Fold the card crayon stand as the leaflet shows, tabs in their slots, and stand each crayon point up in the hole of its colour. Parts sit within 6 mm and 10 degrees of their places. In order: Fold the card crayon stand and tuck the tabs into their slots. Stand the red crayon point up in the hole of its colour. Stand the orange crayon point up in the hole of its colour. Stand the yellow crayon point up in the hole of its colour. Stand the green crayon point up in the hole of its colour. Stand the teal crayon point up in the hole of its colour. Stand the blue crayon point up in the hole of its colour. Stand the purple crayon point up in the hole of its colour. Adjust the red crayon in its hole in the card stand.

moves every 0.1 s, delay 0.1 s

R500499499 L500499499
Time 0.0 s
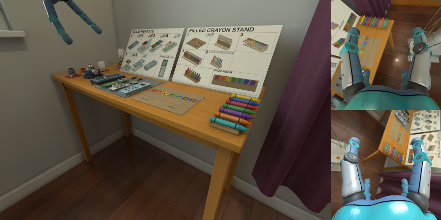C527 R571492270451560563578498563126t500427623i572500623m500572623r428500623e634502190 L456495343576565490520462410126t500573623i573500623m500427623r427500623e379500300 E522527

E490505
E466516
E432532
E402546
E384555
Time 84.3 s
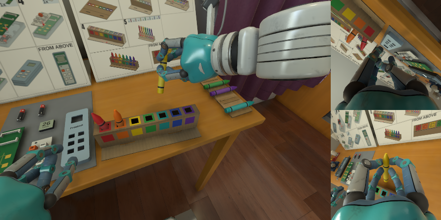C547 R497545317430540559552586504018t500485623i517500623m500516623r486500623e606516291 L453564270491556583506583445000t500478611i518500630m500475630r483500631e391537197 E480547

R473502460527474501500i485499493m501488494r512499494
R476503465524477501500i485499493m501488494r512499494
R482504473518483500500i485499493m501488494r512499494
R489505482512489500500t500510495i486499493m501489494r511499494
R494504491506494501500t500508497i489499495m501492497r508499496
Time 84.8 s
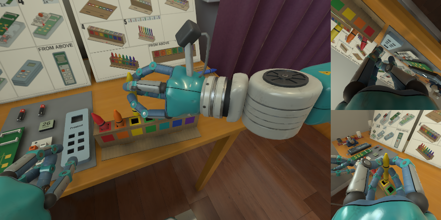C547 R483547298409519537538571558018t500485623i517500623m500516623r486500623e603523287 L453564270491556583506583445000t500478611i518500630m500475630r483500631e391537197 E480547

R498503497i489499495m501492497r508499496
Ri489499495m501492497r508499497
R500499501500500500500t500508496i489499495m501491496r508499496
Ri489499495m501491496r508499496
R501499500i489499495m501491496r508499496
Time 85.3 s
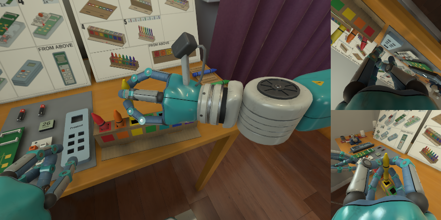C547 R482549297408517534536570562018t500485624i517500623m500516623r486500623e602525285 L453564270491556583506583445000t500478611i518500630m500475630r483500631e391537197 E480547

Ri489499495m501491496r508499496
Ri489499495m501492496r508499496
Ri489499495m501492496r508499496
Ri489499494m501492496r508499496
R500499500500500499500i489499494m501492496r507498496
R500501500499500498500i489498495m501492497r507498497
R501503500499500498500i489498495m502492497r507498497
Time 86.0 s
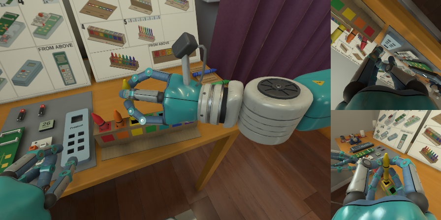C547 R482549297408517534536570562018t500485624i517500623m500516623r486500623e602524286 L453564270491556583506583445000t500478611i518500630m500475630r483500631e391537197 E480547

R500504500500500498500i489498495m502492497r507498497
R499505500i488498495m502492497r508498497
R498505501499500499500i488498495m502492496r508498496
R498505500i488498495m502492496r508498496
R500505499500500500500i488498495m502492496r507498496
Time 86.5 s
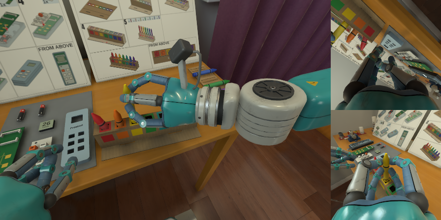C547 R482552298408521534538569561018t500485624i517500623m500516623r486500623e601524287 L453564270491556583506583445000t500478611i518500630m500475630r483500631e391537197 E480547

R501505499i488498495m502492497r507498497
Ri488498495m502492497r507498497
Ri488498495m502492497r507498497
R500499500i489498495m502492497r507498497
Ri489498494m502492496r507498496
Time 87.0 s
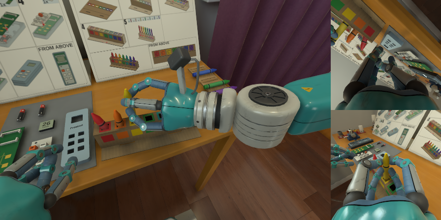C547 R482554297408521534538569561018t500485624i517500623m500516623r485500623e601525285 L453564270491556583506583445000t500478611i518500630m500475630r483500631e391537197 E480547

R500500499i488498494m502492496r507498496
R500505499i489498495m502492497r507498497
R500509500i489498495m502492497r507498497
R501511500i489498495m502492497r507498497
R500509499t500506498i492499497m501495498r505499498
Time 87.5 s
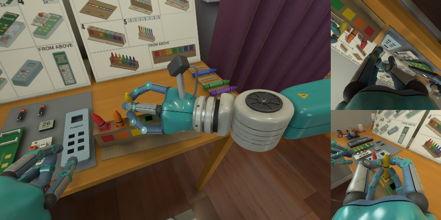C547 R482557298408521534538569561018t500485624i517500623m500516623r485500623e601527284 L453564270491556583506583445000t500478611i518500630m500475630r483500631e391537197 E480547

R500505499t500501499i498500499m500499499r501500499
Rt500499500i501500500m500501500r499500500
Rt500498500i502500500m500502500r497500500
Rt500497500i503500500m500504500r496500500
Rt500494500i505500500m500506500r494500500
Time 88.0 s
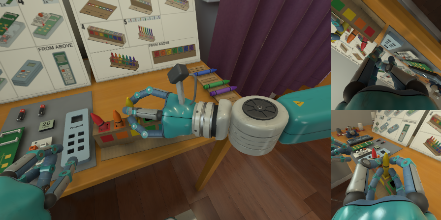C547 R482559297408521534538569561022t500483624i519500624m500518623r484500623e601529282 L453564270491556583506583445000t500478611i518500630m500475630r483500631e391537197 E480547

Rt500492499i508500499m500507500r493500500
Rt500495499i504500499m500504500
Ri502500500
Rr498500501
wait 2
R502498499
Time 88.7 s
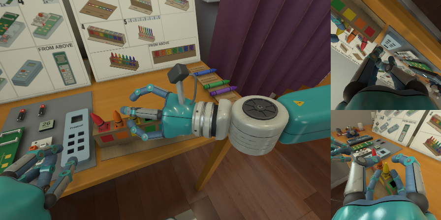C547 R482559297408521534538569561036t500475623i525500623m500524623r476500623e601529282 L453564270491556583506583445000t500478611i518500630m500475630r483500631e391537197 E480547

R506495498
R512490496
R517486494499501500500
R523482497495505500500
R527482503489511500500m500501500r499500500
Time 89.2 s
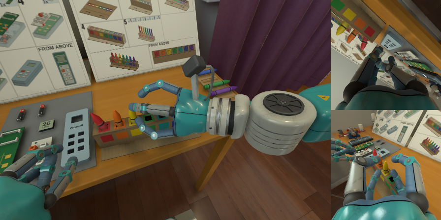C547 R487556296409521534539570560036t500475623i525500623m500524623r475500623e606525282 L453564270491556583506583445000t500478611i518500630m500475630r483500631e391537197 E480547

R528488512482518500500
R528494519476524500500
R527499524471529499500
R527503527469531499500
R526504528469531499500
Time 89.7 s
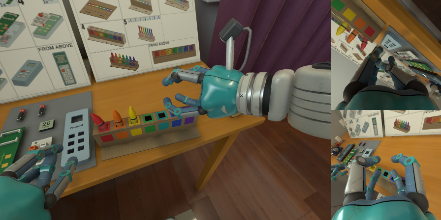C547 R504552305429542557554584504037t500475623i525500623m500525623r474500624e614519281 L453564270491556583506583445000t500478611i518500630m500475630r483500631e391537197 E480547

R527504529469532499500
R527504529468532499500
R527504529468532499500e494491513
R528506531468532499500e495491512
R530509532468531499500e495490513
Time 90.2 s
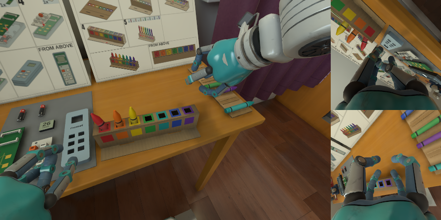C547 R520555322465577553532563429037t500475623i525500623m500525623r474500624e612515287 L453565270491556583506583445000t500478611i518500630m500475630r483500631e391537197 E480547

R532513534468531499500e495490512
R534516536468531499500e493493511
R534518536470530499500
R531519534472528499500
R525516528478523500500
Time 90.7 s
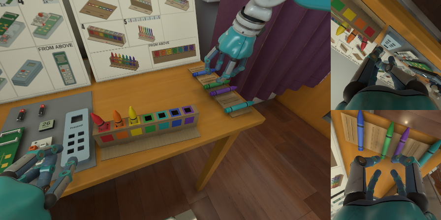C547 R539564340486598513479510403037t500475623i525500623m500525623r474500624e608511293 L453564270491556583506583445000t500478611i518500630m500475630r483500631e391537197 E480547

R519513519484516500500
R511509509492508499500
R504505504498503499500
hold
R500500499500500500500
